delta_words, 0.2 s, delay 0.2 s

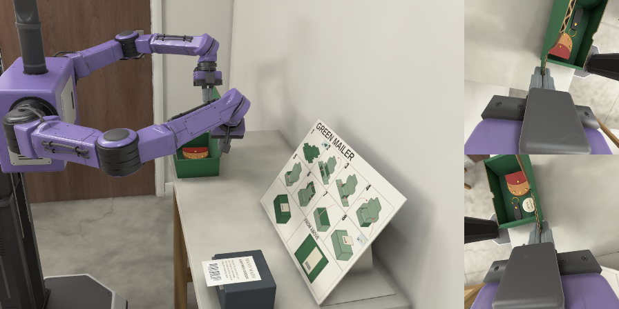R 5 590 1218, -10 82 56, 99 2 14, 6. L -52 572 1486, 8 93 -37, -96 -2 -28, 6. Base. Camera 1606, 3 46 89, 100 -6 0

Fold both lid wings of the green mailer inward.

R left 19 down 1 cw 18 tipright 2 close 1 L left 14 near 7 ccw 18 tipright 2 close 3 B500500500
